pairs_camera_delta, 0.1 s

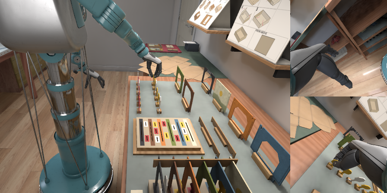R 50 -121 1050, 0 87 49, 100 -3 4, 0, tips 15 37 125, 21 53 126, 4 53 126. L -359 -70 1312, -7 87 49, -97 5 -22, 96, tips 15 12 123, 21 -106 124, 4 -106 125. Base. Camera 1317, 5 -87 -49

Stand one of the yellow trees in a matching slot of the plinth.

R: position x=+0 y=+0 z=+0 grip=-1 thumb thumb_x=+0 thumb_y=+2 thumb_z=+0 index index_x=+0 index_y=-2 index_z=+0 middle middle_x=+0 middle_y=+0 middle_z=-1 | L: position x=+0 y=+0 z=+0 | base forward=+0 left=+0 turn_left=+0.0
